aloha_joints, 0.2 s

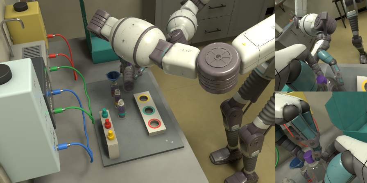R joints 34 42 -51 122 -21 -69 140, 649 -122 99, 67 50 -55, 61 -79 2, 46, tips 22 23 154, 30 90 155, 6 89 155. L joints 89 14 -78 74 107 -88 -87, 653 -117 167, 1 -2 -100, 81 59 0, 7, tips 22 -39 152, 24 -78 154, 9 -55 79. Torso joints 517. Base. Camera 890 853 901, -20 -71 -67, -96 29 -2
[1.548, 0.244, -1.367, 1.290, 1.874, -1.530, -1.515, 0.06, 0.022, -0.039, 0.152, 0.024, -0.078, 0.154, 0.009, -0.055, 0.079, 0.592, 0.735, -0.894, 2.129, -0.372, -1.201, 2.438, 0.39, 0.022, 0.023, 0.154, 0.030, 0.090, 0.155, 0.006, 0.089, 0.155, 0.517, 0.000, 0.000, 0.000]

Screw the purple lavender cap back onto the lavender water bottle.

[1.592, 0.149, -1.420, 1.173, 1.892, -1.730, -1.818, 0.00, 0.026, -0.071, 0.140, 0.029, -0.047, 0.141, 0.009, -0.055, 0.080, 0.610, 0.785, -0.908, 2.129, -0.329, -1.113, 2.428, 0.26, 0.024, 0.055, 0.146, 0.029, 0.070, 0.150, 0.006, 0.080, 0.153, 0.517, 0.000, 0.000, 0.000]
